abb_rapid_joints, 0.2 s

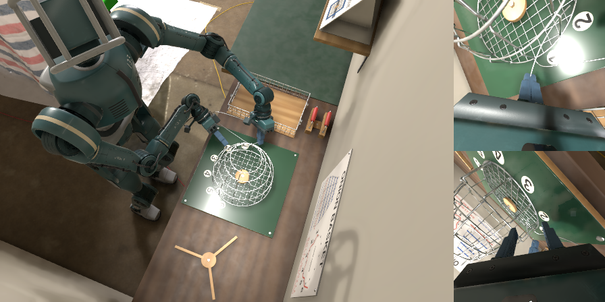R joints 30 -14 -77 77 -31 -101 22, 427 101 67, 78 -28 -56, -35 54 -76, 51. L joints 50 34 -57 73 75 -65 -105, 566 163 52, 19 -43 -88, -71 56 -43, 0. Torso joints 466. Base. Camera 619 -480 1297, -12 40 -91, 94 35 3
T_ROB_R: MoveAbsJ [29.7,-14.0,-77.3,77.0,-30.6,-101.1,22.4], vmax, fine, tool0;
T_ROB_R: g_MoveTo 50.5;
T_ROB_L: MoveAbsJ [50.2,34.3,-57.3,73.4,75.3,-65.2,-105.2], vmax, fine, tool0;
T_ROB_L: g_MoveTo 0.0;
Set_torso [466.3];
Set_base [0.0,0.0,0.0];

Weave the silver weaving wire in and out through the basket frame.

T_ROB_L: MoveAbsJ [50.8,34.3,-58.7,73.9,76.4,-65.2,-106.4], vmax, fine, tool0;
Set_base [0.0,-0.1,0.0];
